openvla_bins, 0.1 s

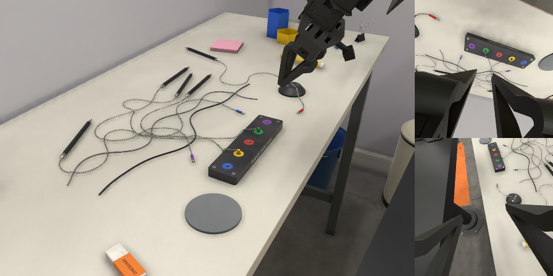R 330 -266 818, -34 94 -8, -88 -29 38, 66. L 124 -99 649, -45 61 65, -45 48 -76, 24. Camera 392, 0 -85 -53

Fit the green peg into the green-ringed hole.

done
